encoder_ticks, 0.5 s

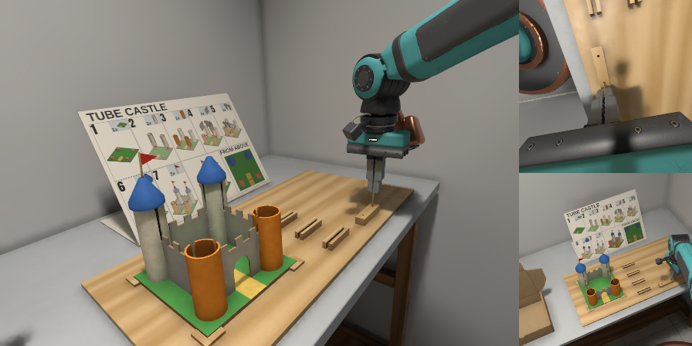R joints 31 -14 127 0 67 65, 426 -221 69, 0 0 -100, 99 -11 0, 2. Camera 292 397 313, 54 -78 -32, -83 -55 -7
2404,1893,3492,2050,2809,2790,2

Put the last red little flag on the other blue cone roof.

2295,1893,3398,2050,2902,2899,0
